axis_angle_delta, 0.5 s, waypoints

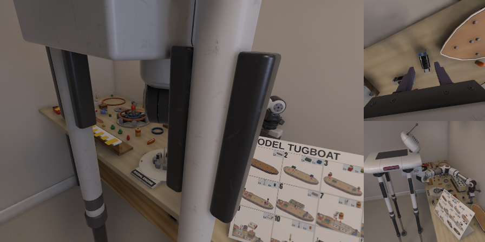R 768 -133 66, -1 -1 -100, -18 -98 1, 50. Base. Camera -39 -220 501, 75 52 -41, 60 -80 8

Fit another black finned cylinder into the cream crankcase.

position: -0.1 -0.2 -5.0; rotation: -0.08 -0.19 -0.98 0.5
base: 0.0 0.0 0.0
